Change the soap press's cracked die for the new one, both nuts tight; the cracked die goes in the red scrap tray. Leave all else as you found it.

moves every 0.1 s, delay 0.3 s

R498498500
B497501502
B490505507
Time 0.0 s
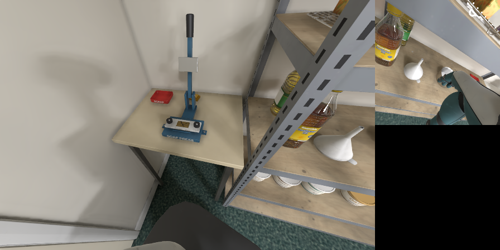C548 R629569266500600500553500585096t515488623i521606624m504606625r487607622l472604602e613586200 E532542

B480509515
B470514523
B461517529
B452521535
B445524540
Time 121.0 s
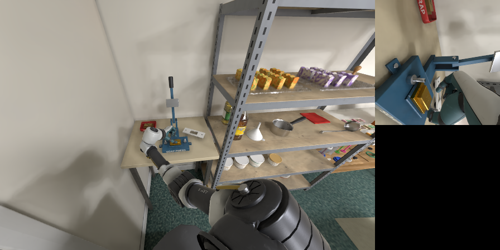C539 R482652400565575511489495599028t515517624i515576625m506544574r490539565l478539559e498624306 E456538

R548499536502518526500t500496500
R546506532503517525500t500495500i500505500
R541510528505517524500
R532511521505514521500t501497500i500503500
R521509513504510515500i500502500
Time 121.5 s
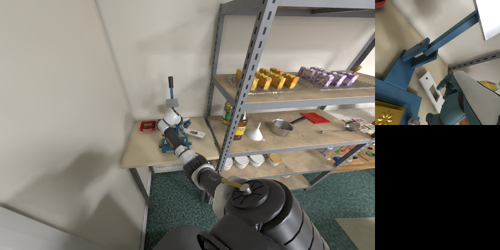C539 R500648415532595497518497598038t515510624i515583625m506544575r490540566l478539559e513617321 E456538

R511505507503506508500t500499500
hold
hold
hold
R500498498
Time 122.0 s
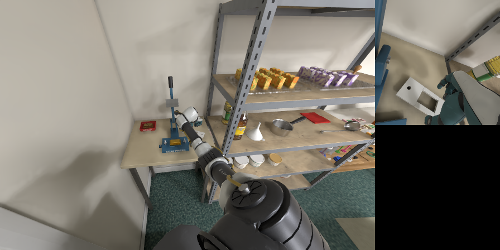C539 R513653426501600499539500592044t515506624i515588625m506544575r490540566l478539559e526614326 E456538

hold
Rt500498501i501503501m500500504
Rt500493500i503509500m499505522
Rt500487500i506513500m498523542
Rt500485498i507513498m499554542
Ri505508498m499554525
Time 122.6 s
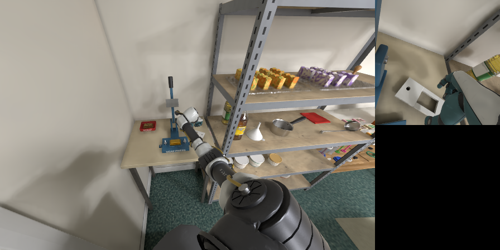C539 R513654426501600500539500592047t515504625i516590626m507543578r490540566l478539559e526614326 E456538

R500498498500500501500m503534506
Rm502515500
hold
hold
hold
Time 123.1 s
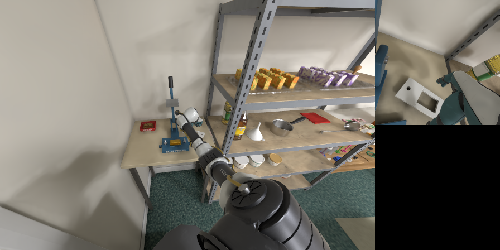C539 R513654426500600500539500592096t515488623i523601626m506602625r490540566l478539559e526614325 E456538

hold
Ri501504499m500499500
hold
hold
hold
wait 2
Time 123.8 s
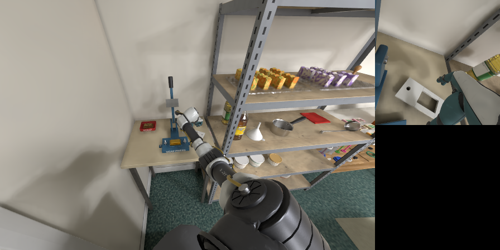C539 R513654426500600500539500592096t515488623i524605625m506605625r490540566l478539559e527614325 E456538

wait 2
Rt500503501i500498501m500497500
hold
Rt500505502i500495501m500495500
Rt500508502i500498501m500499500
Rt500516502i500495501m500495500r500500498l501500498
Rt500504501i500499500m500498500r500500499l501500500
Rt500507501i500495501m500494500r500500498l500500498
Rt500496499i500502499m500499500r500500501l500500501
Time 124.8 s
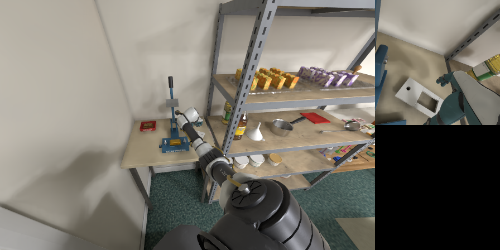C539 R513654426500600500539500592090t515496625i524601626m506601625r490540566l478539559e527614325 E456538

Rt500507500i500497501m500495500r500500499l500500499
Rt500495498i500500499m500501500r500500501l500500502
Rt500503500i500497500m500496500l501500500
Rt500493499i500500499m500502500l500500501
Rt500498499i500498499m500499500r500500501
Rt500501500i500501500m500498500
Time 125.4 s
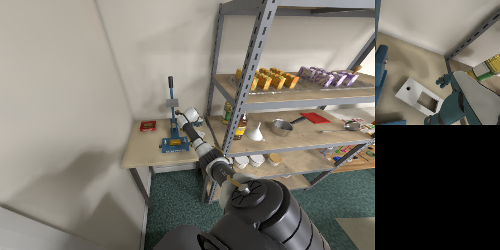C539 R513654426500600500539500592077t515504626i524596627m506595625r490540565l479539558e527614325 E456538

Rt501513501i500497501m500493500r500500498l500500498
Rt500504500i500497500m500498500r500500499l501500500
Rt500508500i500493500m500496500r500500497l501500498
Rt500495499i500499499m500501500r500500501l500500501
Rt500500499m500497500l500500501
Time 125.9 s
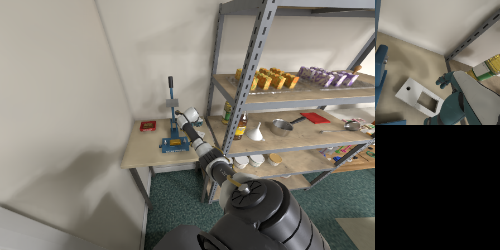C539 R513654426500600500539500592074t515504625i524595626m506592625r490540566l478539559e527614325 E456538

Rt500496500i500500499m500501500r500500502
Rt500498500i500499500
Rm500501500
hold
hold
R500502499
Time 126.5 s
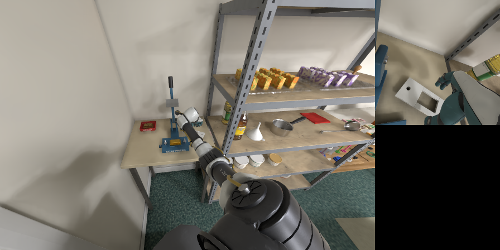C539 R513654426500600500539500592071t515504625i524590625m506590625r490540566l479539559e527614325 E456538

R500508500t500505500i500497500m500497500r500500499
R500516500500499500500t500502500i500498500m500498500r499500500
R500520500t500506500i500496500m500496499r500500499l500500499
R500517499t500503500i500496500m500495500r500500501l500500501
R500510499t500503500i500495500m500495500l500500501
Rt500503500i500495500m500495500
Rt500503500i500495500m500495500
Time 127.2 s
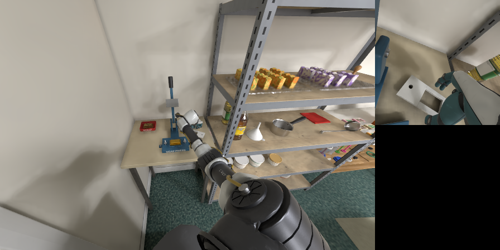C539 R513660426500600499538500592065t515508625i524587625m506587625r490540565l479539559e525614325 E456538

Rt500503500i500495500m500495500
Rt500499500i500495500m500499500
Rt500505500i500498500m500498500r500500499l501500499
Rt501516498i500495499m500494498r500500497l501500497
Rt501525496i499491499m500490498
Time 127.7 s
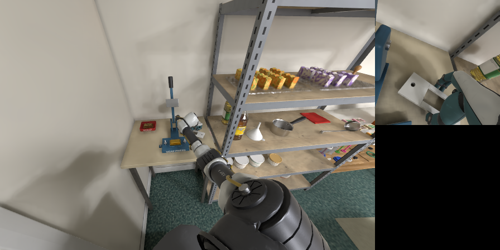C539 R513663427500600500538500592054t515511625i524580625m506580625r490540566l478539560e524615325 E456538

Rt501525495i499489498m500489497r500500497l501500497
Rt501525495i499486498m500486497r500500497
Rr500500497l500500498
Rr500500497l500500498
Rt502525495r500500497l500500498
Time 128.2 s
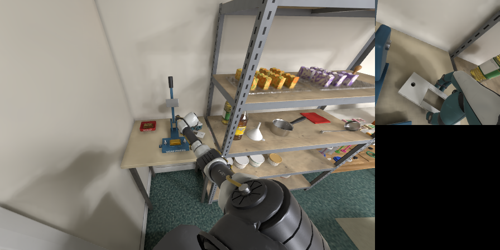C539 R513663427500600500538500592051t515514624i524579625m506579625r490540563l479539557e524615325 E456538

hold
Rr500501498l500501498
hold
hold
R499493498r500501499l500501499
R498489497501499500500
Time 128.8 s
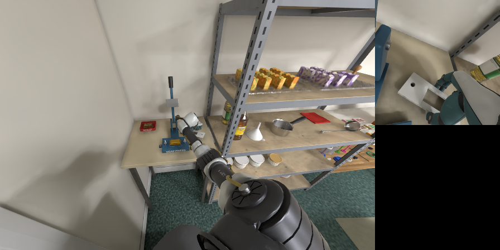C539 R513663427500600500538500592050t515513624i524578625m507579625r490540558l479540552e524615325 E456538

R492482492501496500500
R485476485500491500500r499501499l500501499
R472471476500486500500
R464473468499483499500
R456479462499482500500
R454484461499482500500
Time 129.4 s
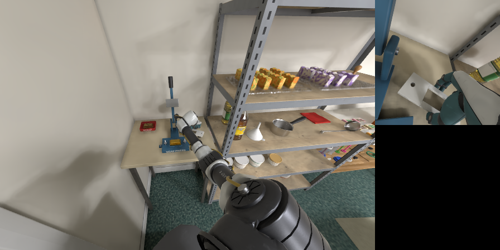C539 R510657424500600500533500594050t515513624i524578625m507579625r490542557l478541551e527617323 E456538

R455492462500481500500
R459499465500482500500
R470503473499485500500
R480502482499490500500
R491501492t503526495r500501499
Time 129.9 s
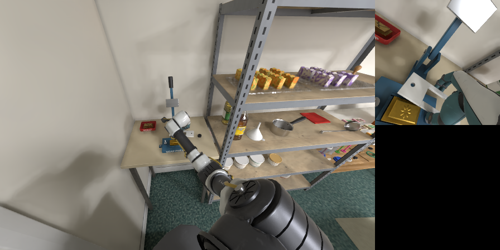C539 R489648407501600500503500600050t515513624i524578625m507579625r490542556l478542551e525625315 E456538

R496500496500498501500
hold
hold
R500497499
hold
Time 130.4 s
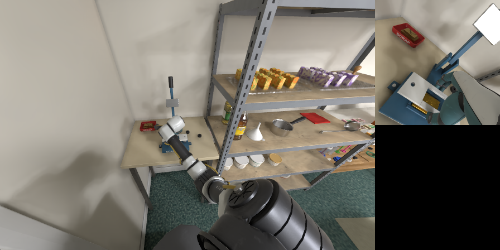C539 R480650400501600500488500599050t516513624i524578625m507578625r490543556l478542551e522628310 E456538

R501498499
R501499499
R501500500
R501502500
R501505499500500499500
R500508498
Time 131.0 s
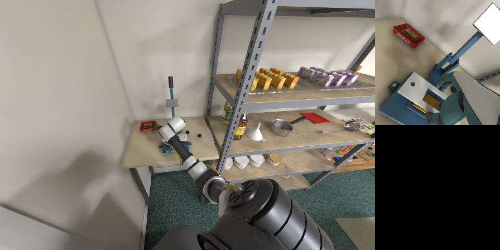C539 R480650400500600500487500599050t516513624i524578625m507578625r490543556l478542551e523628310 E456538

R500509498
R500510499
R500511499
R500509499
R500506498
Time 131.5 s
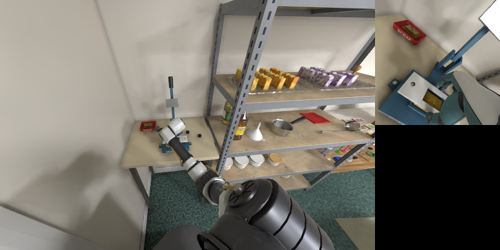C539 R481655400501600500487501599050t516513624i524578625m507578625r490543556l478542551e522629309 E456538

R500502498
Rt501526495
R500498499
hold
hold
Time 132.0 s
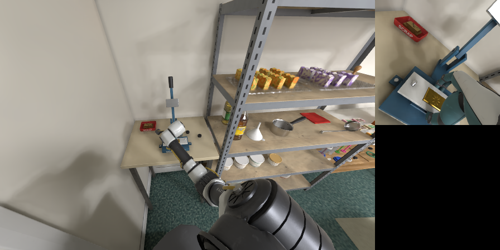C539 R481659400501600500487501599050t516513624i524578625m507578625r490543556l478542551e523630308 E456538

Rt500513499i499493500m500493499
Rt501500500i500499500m500499500
Rt500498500i500502500m500502500
Rt500497500i500504500m500504500
Rt500492500i500510500m500510500r500499502l500499501
Rt499493500r500498506l501497503
Rt499496500i500505500r500499504l500499504
Rt499500500l500499503
R500496499r500498503l501499505
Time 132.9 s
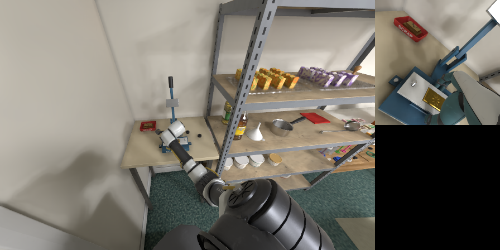C539 R481659400501600500487501599065t516506625i524586626m507586626r490542557l478541551e523630308 E456538

R500493499r500498504
R501487500500499500500t500503500m500498500r500500505l501500504
R502480502t500510500i499496500m499495499r500501501l500501500
R506477508500498500500t500502500i499500500m500499500r500501502l500500501
R511477515500496501500t500510500i500494500m500494500r500500499l500500499
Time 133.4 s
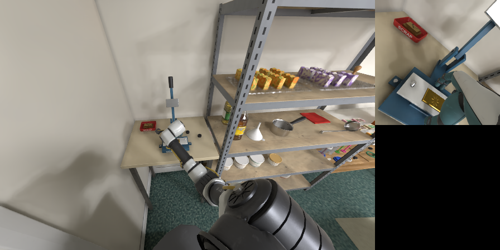C539 R481658400501600500487501599070t515504625i524589626m507589625r490539564l479539558e523629308 E456538

R518483525500494501500t499500500i500497500m500497501r500500501l500500501
R523490533500493501500i500497500m500498500r500500501
R527497539500493500500t500498500i500501500m500499500
R529503542501493500500t500506499i500498499m500496499r500500499l501500500
R528508539501493500500t500503500i500496500m500495500r500500501
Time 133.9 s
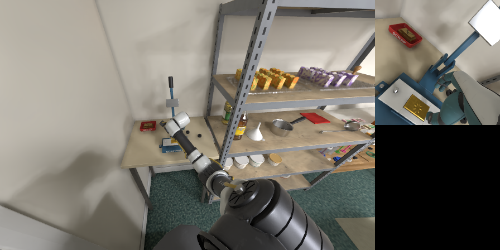C539 R486649408501600499480501598056t515513625i523584626m506583626r490540565l478539559e526625315 E456538

R525513534501493501500t500503500i500495500
R519513526501494501500t500502500i500495500m500497500r500500501
R512510516501496500500t500505500i500498500r500500499
R506505508t501513498i500495499m500494498r500500497l500500498
R502501502501499500500t500504500i500497500m500498500r500500499l500499500
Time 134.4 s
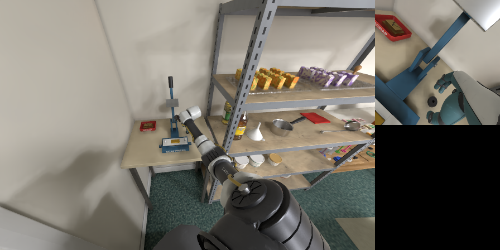C539 R499653427500600499469501595049t515515625i523580626m506578625r490540566l479539559e529613327 E456538

Rt500496500i501500500m500502501r500500501l500500501
Ri500502501m500503501
Ri500501500
R500499498t500499500
R500500498i500499500m500499500
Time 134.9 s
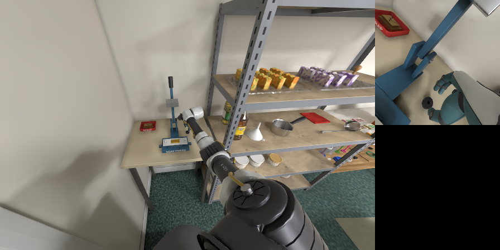C539 R502656431500600500466500594041t515520624i524576625m506576625r490540566l479539559e527609330 E456538

R500503497t500501500
R499507497t500505500i500498500m500498500r500500499l500500499
R499512497500500499500t500502500i500497500m500498500r499500500l500499500
R499514497t500504500m500498500r500500499l500500499
R499513498t500503500i500495500m500496500r500500501l501500500
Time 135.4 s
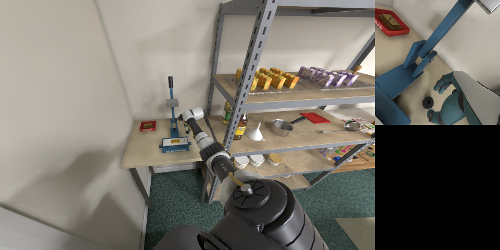C539 R502657431500600500466500594043t515518624i524576626m506576625r490540566l479539560e527609330 E456538

R500509498t500504500i500495500m500495500
R500505498t500503500i500495500m500495500l500500501
Rt500503500i500495500m500495500
Rt500503500i500495500m500495500
Rt500504500i500494500m500495500
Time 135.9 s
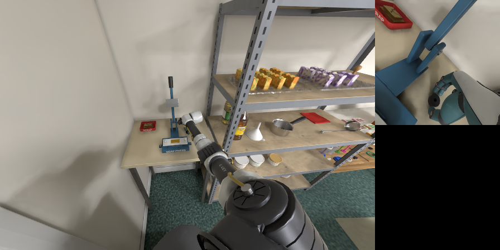C539 R501664431501600500466500594031t515524624i524569625m506570625r490540566l479539559e525609329 E456538

Rt500504500i500494500m500495500
Rt500502499i500498499m500499499r500500499
Rt500508498i499497498m500498498r500500498l500500498
Rt501514497i499495498m500495498r500500497l501500497
R500496498t501515496i499494498m500494498r500500497
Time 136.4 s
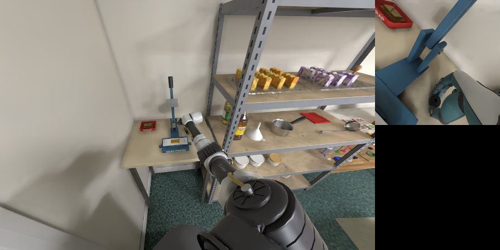C539 R501665431501600500466500594023t515525625i524563626m506564626r490540567l478539560e525609329 E456538

R500493497500499500500i499493498m500493498r500500497l501501497
R498486490500495500500i499492498m499492497r500500497
R496479480500489500500r500500497l500500498
R491472468500480500500r500500497l500500498
R485469458500473500500
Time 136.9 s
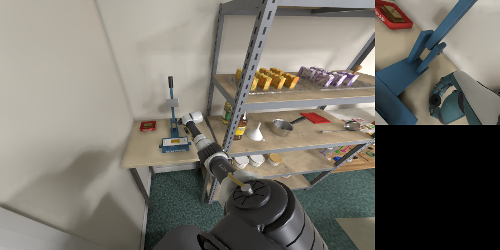C539 R501663430501600500465500594021t515528624i524563625m507565625r490540562l479540556e525609329 E456538

R479469452500468500500r500501497l500501498
R474472450499466501500
R471475455499465501500
R468479460499465500500r500501499l500501498
R466484466499465500500
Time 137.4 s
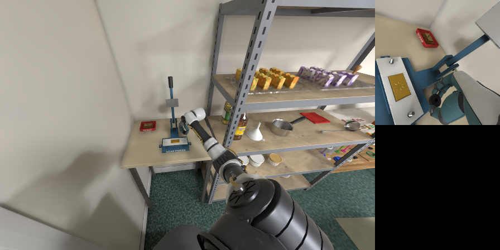C539 R494651413501600501431500572021t515527624i524563625m506564625r490541558l478541553e541615323 E456538

R464489472499465501500
R465494480499465501500r499501499
R466499487499466500500
R471503496499469500500
R476507502500472500500
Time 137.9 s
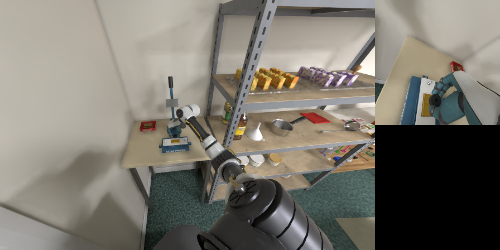C539 R478643396500600501402500521021t515527624i524563625m506564625r490542557l478542551e539615324 E456538

R481508506500476500500
R486508506500481500500
R490505505500486500500
R495503502501492500500
R498499499501496500500
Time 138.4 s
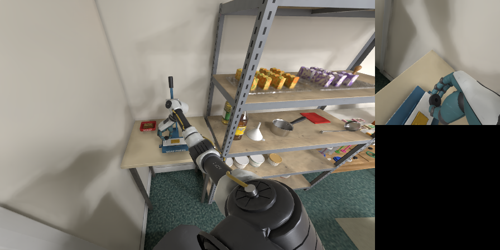C539 R466647396500600500404500472021t515527624i524563625m506564625r490542556l478542551e516606330 E456538

R501499498
hold
hold
hold
R500499497
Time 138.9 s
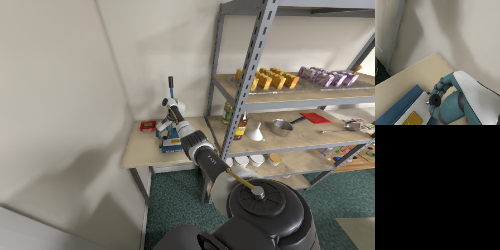C539 R464648397500600500408500462021t515527624i524563625m506564625r490542556l478542551e507597334 E456538

R500500497500501500500
R500502497
R500504497
R500506497
R501507498
R500507498
R500505498
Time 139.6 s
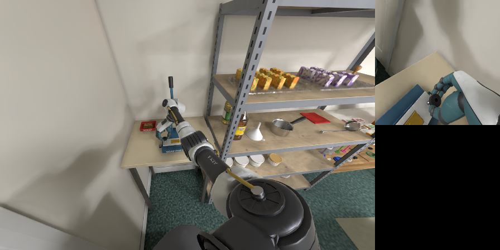C539 R464650397500600500407500463021t515527624i524563625m506564625r490542556l478542551e507597334 E456538

R500503498
hold
hold
R500499498500509500500
R500499498500518500500t501515496i498492498r500501500
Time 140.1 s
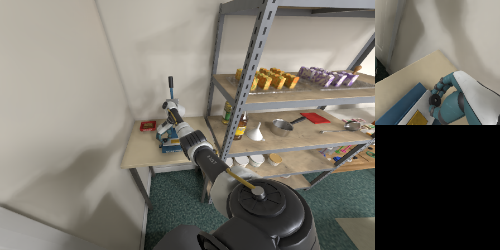C539 R464654397500600500407500463021t516527624i524563625m506564625r490542556l478542551e506596334 E456538

R501499498501528500500
R501499498501535500500
R501499498500541500500
R500499498500547501500
R500499498500552500500
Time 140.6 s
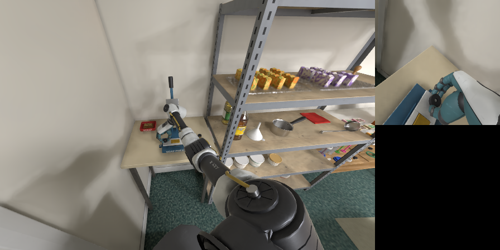C539 R464654397501600500401501483021t515527624i524563625m506564625r490543556l478542551e513607330 E456538

R501499498500555500500
R501499498500557500500
R501499498501557500500
R501499498501558499500
R501499498500558499500
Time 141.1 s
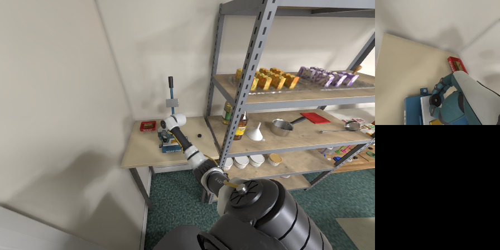C539 R464654397500600499420500559021t515528624i523563626m506565625r490543556l478542551e520623316 E456538

R501499498500558499500
R501499497500557499500
R501499497500558499500
R501499497500554499500
R500499497500551499500
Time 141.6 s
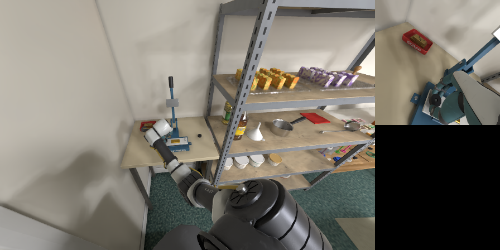C539 R464654397499600500504500600021t515528624i524563626m506565625r490543556l478542551e504626306 E456538

R500499497499545499500
R500499497499538499500
R501499497499525500500t501509498i499495498m500495498
R501499497500505500500t500502500i500499500m500499500
R500499498500486500500t500498500i500502500m500502500
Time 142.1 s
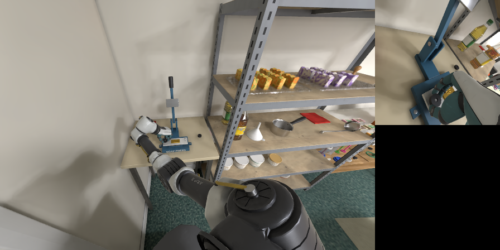C539 R464654398500600501581500559021t515528624i524563626m506565625r490543556l478542551e486610313 E456538

R500499498500470500500t500497500i500504500m500504500
R501499498500462500500t499494500i500508500m500506500r500499501l500499501
R501498499500455500500i500508499m500505500r500500503
R501498499500449500500t500498500i500504500r500499504l501498505
R500498499500443500500m500501500l501499504
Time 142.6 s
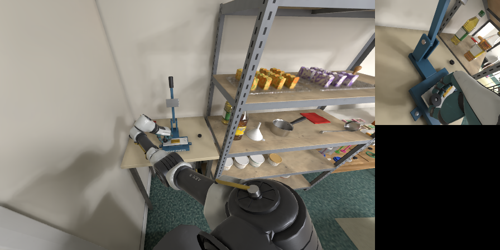C539 R464654397500600500581500559026t516526624i524566626m506567625r490543556l478542551e486610313 E456538

R501498498500441500500i500499500r500497504
R500498499500441500500r500498504l501499503
R500498499500442501500i500499500
R499498499500442501500r500500502l500499502
R499498499500442501500r500500502l500500502
